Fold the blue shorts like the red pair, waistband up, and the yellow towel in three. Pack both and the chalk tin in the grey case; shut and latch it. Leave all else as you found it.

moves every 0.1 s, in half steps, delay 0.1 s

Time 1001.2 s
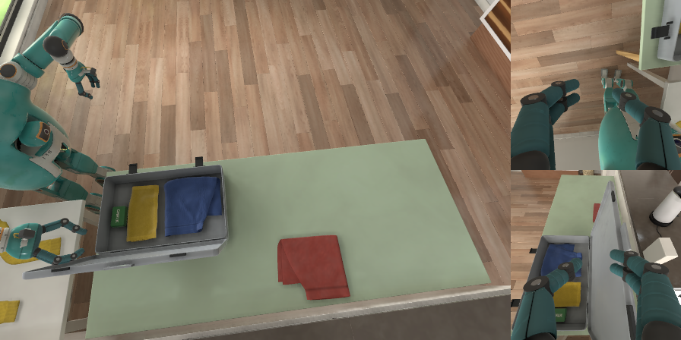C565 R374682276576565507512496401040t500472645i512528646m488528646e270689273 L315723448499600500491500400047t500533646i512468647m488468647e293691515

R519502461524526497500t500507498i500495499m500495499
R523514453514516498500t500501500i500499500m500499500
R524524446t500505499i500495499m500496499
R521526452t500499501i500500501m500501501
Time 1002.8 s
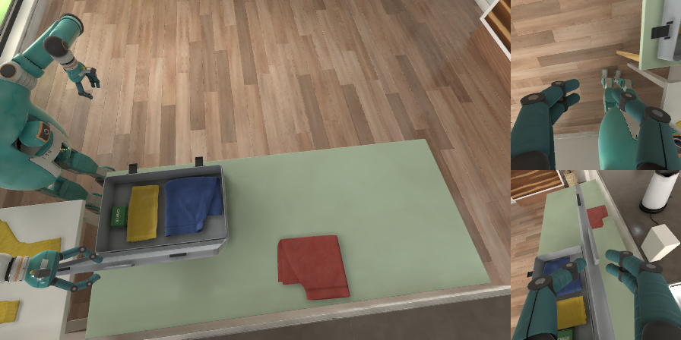C565 R386690259578562505496513401027t500477645i512522646m488522646e279691279 L315723449499600500491500400047t500533646i512468647m488468647e294691515

R520518501t500500501i500499501
R520516501t500503500i500498500m500498500
R517512501t500500501i500500501
R513510502i500501500
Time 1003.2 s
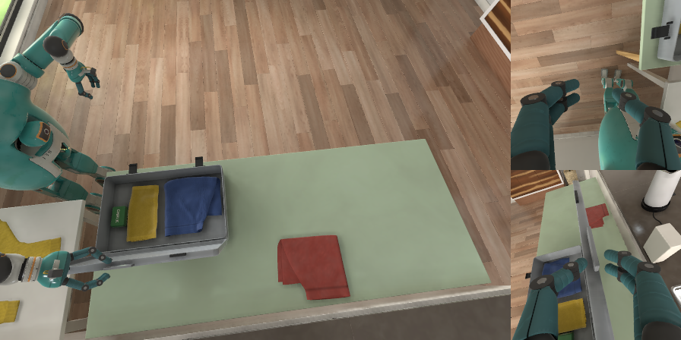C565 R391694259578563505496513401024t500479645i512520647m488520646e284691283 L315723449499600500491500400047t500533646i512468647m488468647e294691515

R510508499t500499500i500501500
hold
R503504500
Rt500499500
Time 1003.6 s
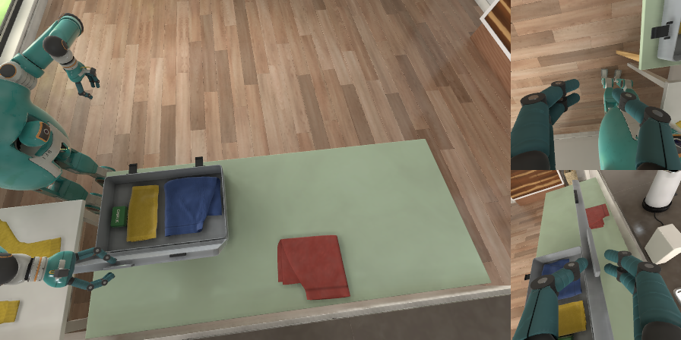C565 R393695260578562505496514401023t500480645i512520647m488520646e286690285 L315723449499600500491500400047t500533646i512468647m488468647e293691515

hold
Rt500503501i500496500m500497501
Ri500495500m500496501
Rt500504500i500495500m500496500
Rt500505500i500495500m500494500
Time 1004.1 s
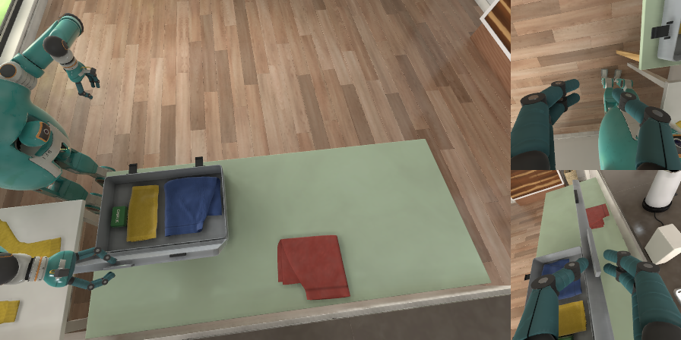C565 R393695260578562505496514401020t500481646i512518647m488518647e286691285 L315723449499600500491500400047t500533646i512468647m488468647e294691515

Rt500505500i500495500m500494500
Rt500505500i500495500m500495500
R502504496499502501500t500503500i500495500m500494500
R502506496t500501499i500494499m500499499
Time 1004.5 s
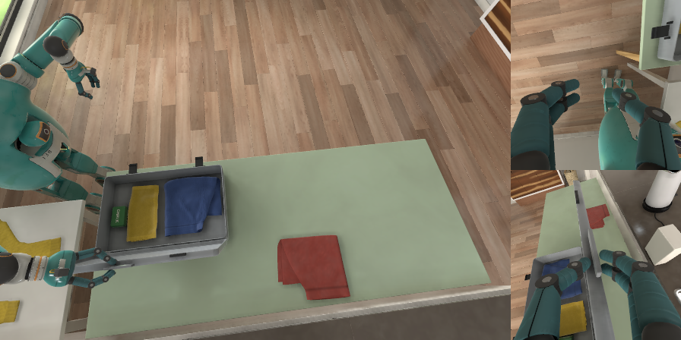C565 R393695260578562505496514401012t500484646i512512647m488513647e286690285 L315723449499600500491500400047t500533646i512468647m488468647e294691515

Ri500494500
Rt500507498i500497499m500495498
Rt500513495i500493496m500490496
Rt500520492i500488494m500485495
Rt500520491i500487494m500485494
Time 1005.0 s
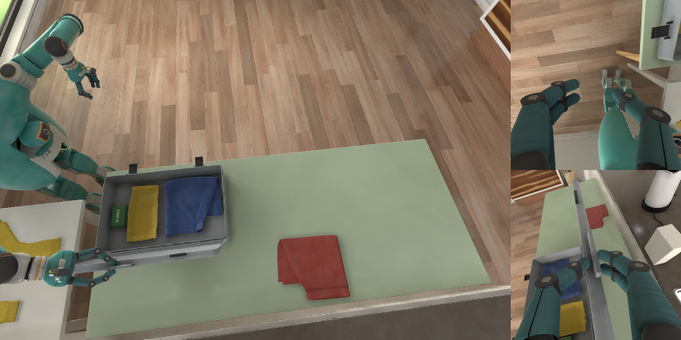C565 R393695260578562505495513401010t500484646i512510647m488512647e286690285 L315723449499600500491500400047t500533646i512468647m488468647e294691515

hold
hold
R502504496
R502502496
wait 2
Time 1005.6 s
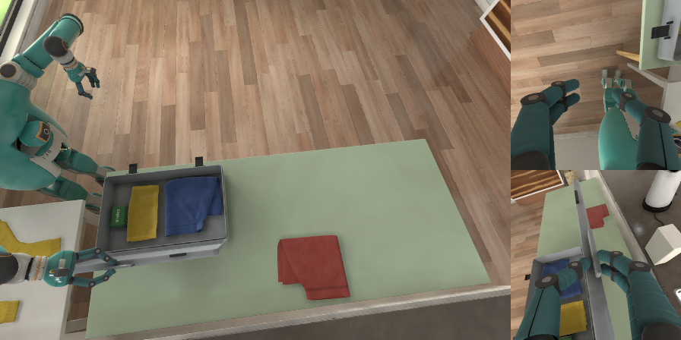C565 R393695260578562505496514401010t500484646i512509647m488511647e286690286 L315723449499600500491500400047t500533646i512468647m488468647e294691515

hold
R500498503497500500500
R499496511496500498500
R497494524493498498500
R497492535492496497500t500515494i500491496m500489495e479506476
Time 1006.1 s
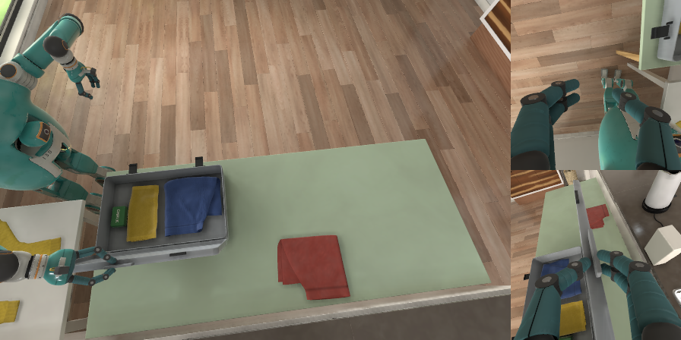C565 R393695261578562504496512401010t500484646i512510647m488511647e285691284 L315723448499600500491500400047t500533646i512468647m488468647e294691515

R496490544490496498500t500516494i500490496m500487495
R496490549490496498500t500518492i500489495m500486494
R496492552490494498500t500514494i500491496m500489495
R496492552489494497500
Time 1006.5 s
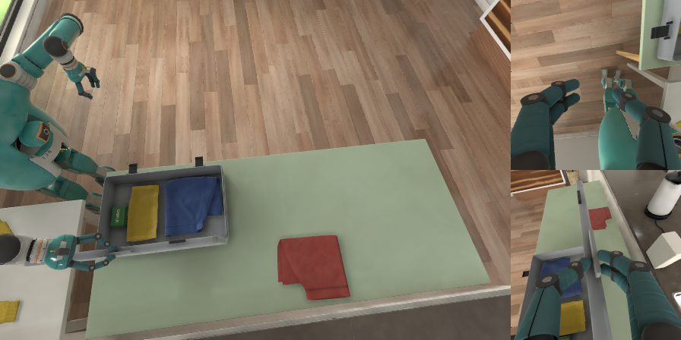C565 R391693271579561503500505400009t500484646i512509647m488511647e281692280 L315723448499600500491500400047t500533646i512468647m488468647e293691515

R496494549487494498500i500492497m500489496
R496496549489494499500t500515494
R496498552490494498500
R496498552490494498500
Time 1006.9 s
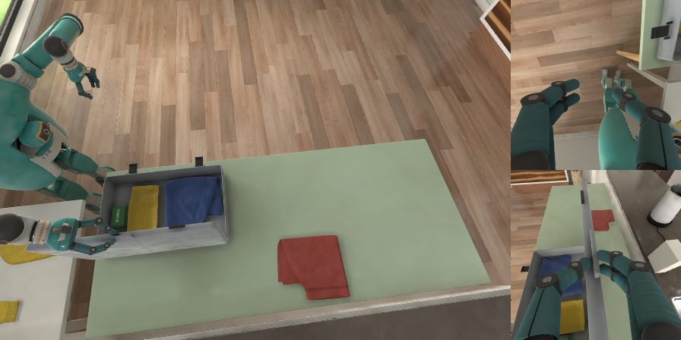C565 R390692282580560501504496400009t500484646i512509646m488511646e279693278 L315723448499600500491500400047t500533646i512468647m488468647e293691515

R496500552489494499500t500517492i500491496m500488495
R496502552489494499500t500515494i500492497m500489496
R496504552489494499500t500517492i500491496m500488495
R496504549490494501500t500519492i500490496m500487495e500494503
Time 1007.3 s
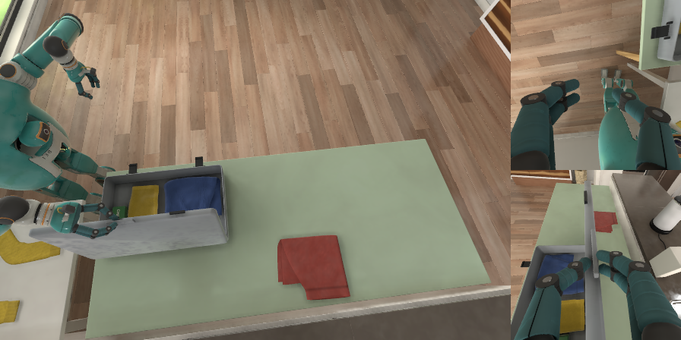C565 R389692293581559499508487401008t500484646i512509646m488510646e278693278 L315723448499600500491500400047t500533646i512468647m488468647e293691515

R497506545492494500500t500517493i500492497m500489496
R498504537492496500500t500515494i500493498m500490497
R498504528494498500500t500517492i500492497m500489496
R499504520497498500500t500519491i500491496m500488495
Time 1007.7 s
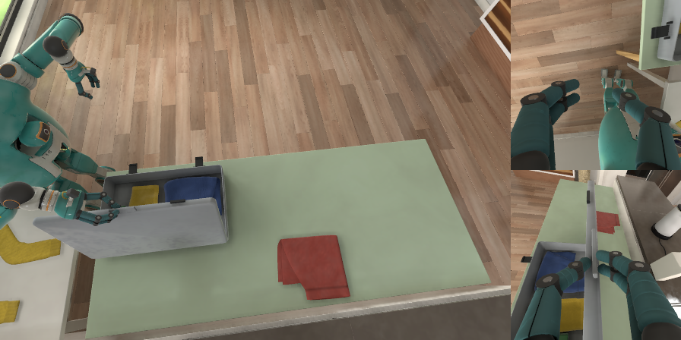C565 R387693303580559498512481403008t500484646i512508646m488510646e279692279 L315723448499600500491500400047t500533646i512468647m488468647e294691515

R501502510497498500500t500520491m500487495
hold
hold
R501502510497500500500
